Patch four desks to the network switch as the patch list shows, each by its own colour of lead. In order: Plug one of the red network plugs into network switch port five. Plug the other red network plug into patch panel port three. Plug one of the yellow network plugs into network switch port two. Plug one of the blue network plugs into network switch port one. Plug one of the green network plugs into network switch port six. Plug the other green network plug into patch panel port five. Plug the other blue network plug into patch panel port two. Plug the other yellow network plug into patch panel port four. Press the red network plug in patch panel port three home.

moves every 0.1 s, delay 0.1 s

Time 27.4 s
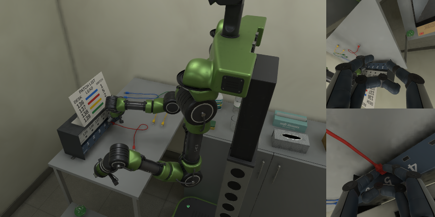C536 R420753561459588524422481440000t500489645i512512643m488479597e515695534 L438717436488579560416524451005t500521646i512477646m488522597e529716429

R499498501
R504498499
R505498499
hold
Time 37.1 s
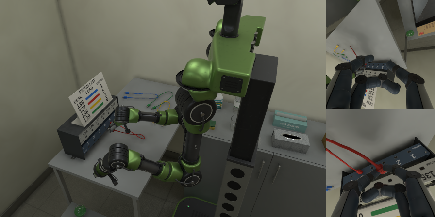C536 R427735526442577528435478427000t500489645i512512643m488479597e530704519 L438717436488579560416524451005t500521646i512477646m488522597e529716429

R477497512496504497500
hold
hold
hold
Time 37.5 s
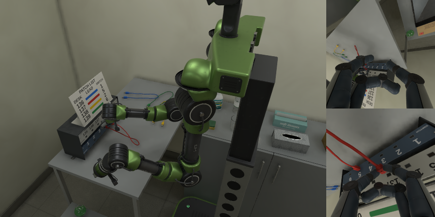C536 R418733531448579533427478435000t500489645i512512643m488479597e518697519 L437718437488579560416524451005t500521646i512477646m488522597e529716429

hold
hold
R495498502499499498500
R491497505498499497500
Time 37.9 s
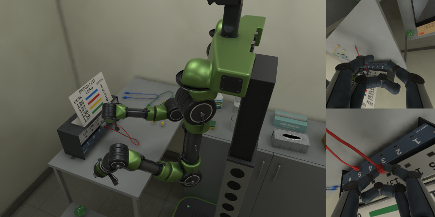C536 R418733531447579532427478435000t500489645i512512643m488479597e518697519 L438717436488579560416524451005t500521646i512477646m488522597e529716429

R488496506498499497500
R489497506
R490498505
R492498504
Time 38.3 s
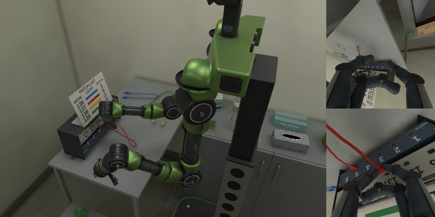C536 R414733532450581530427479435000t500489645i512512643m488479597e514694520 L437717437488579560416524451005t500521646i512477646m488522597e529716429

R496499503
hold
hold
hold
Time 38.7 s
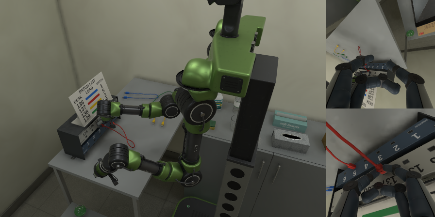C536 R412732533450581530427479435000t500489645i512512643m488479597e512692520 L438717436488579560416524451005t500521646i512477646m488522597e529716429

R496499503500500500500
R493499504
R490499506
R487499507
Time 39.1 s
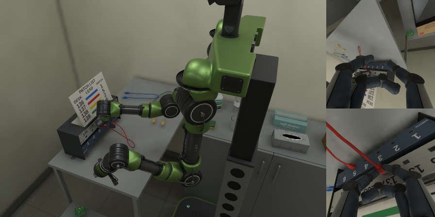C536 R412733533451582530427480435000t500489645i512512643m488479597e511691520 L438717436488579560416524451005t500521646i512477646m488522597e529716429

R485499508
R488501506
R492499504
R496499503
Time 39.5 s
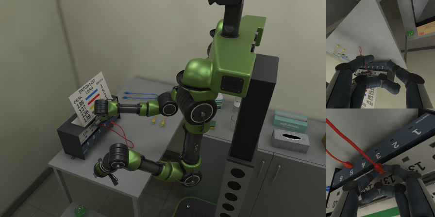C536 R409732534451582530427480435000t500489645i512512642m488479597e508689520 L438717436488579560416524451005t500521646i512477646m488522597e529716429

R502499500
R507499498
R507499498
R507499498
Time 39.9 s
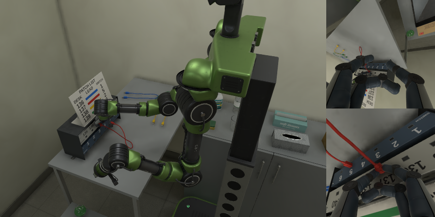C536 R408732535450581530427479435000t500489645i512512643m488479597e509689520 L438717437488579560416524451005t500521646i512477646m488522597e529716429

hold
hold
hold
hold
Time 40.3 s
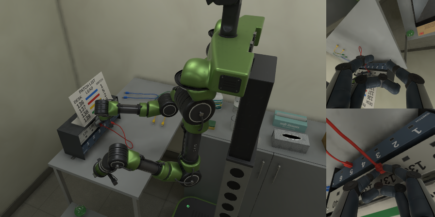C536 R409733534450581530427479435000t500490645i512513643m488479597e510690520 L437718437488579560416524451005t500521646i512477646m488522597e529716430

Rt500486499i500510499
Rt500488498i500509498
Rt500489496
Rt500491499i500511500
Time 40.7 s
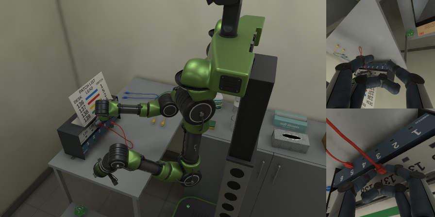C536 R410732534450581530427479435001t500481644i512518642m488479597e510690520 L438717436488579560416524451005t500521646i512477646m488522597e530716429

R501500501t500498501i500505503
Rt500501503i500501504
hold
Ri500498502
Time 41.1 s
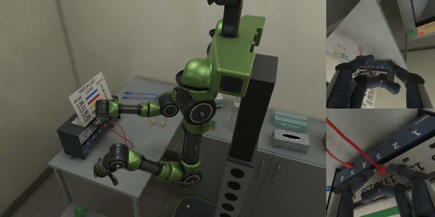C536 R410733534450581530427479435008t500477644i512525645m488479597e510690520 L438717437488579560416524451005t500521646i512477646m488522597e529716429

Ri500499502
hold
Rt500501500
hold
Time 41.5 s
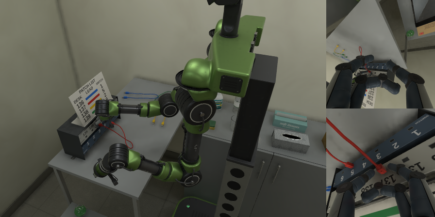C536 R410732534450581530427479435005t500479645i512523647m488479597e510690520 L438717436488579560416524451005t500521646i512477646m488522597e529716429

hold
R514492498499499504500
R529485498498497507500
R547482506499493507500
R558482518501488505500
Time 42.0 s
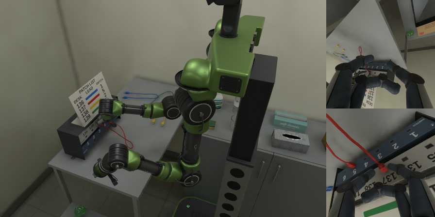C536 R415730533446579528430475434005t500480645i512523647m488479597e515694520 L437718436488579560416524451005t500521646i512477646m488522597e529716429

R562485531503484499500
R562489540504481494500
R560491545502480491500
R560493546500480490500
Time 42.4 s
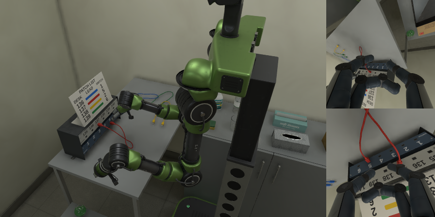C536 R435725542442579519443478421004t500480645i512523647m488479597e534707526 L438717437488579560416524451005t500521646i512477646m488522597e529716429

R560493546498480492500
R560493545497479494500
R561493545498479497500
R561493545498479499500
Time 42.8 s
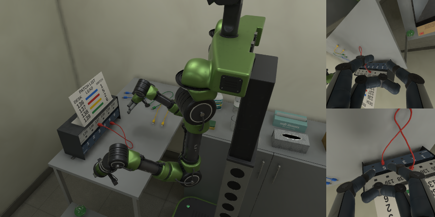C536 R455723557447585503462479410004t500480645i512523647m488479597e551713532 L437717437488579560416524451005t500521646i512477646m488522597e529716429

R561493545499479501500
R560493545499479502500
R559493544500480503500
R559493544500480504500
